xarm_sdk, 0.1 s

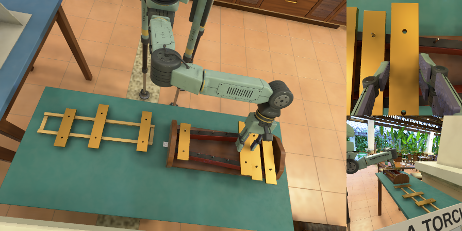R 579 539 898, 41 13 -90, 31 -95 0, 44. Base. Camera 906 266 1592, -41 -5 -91, -39 91 13
arm.set_servo_cartesian([579.1, 539.2, 898.3, -179.9, -25.7, 17.9])
arm.set_gripper_position(309)
base.move(0.0, 0.0, 0.0)

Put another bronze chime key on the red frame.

arm.set_servo_cartesian([579.1, 538.2, 901.3, -179.9, -25.8, 17.9])
arm.set_gripper_position(239)
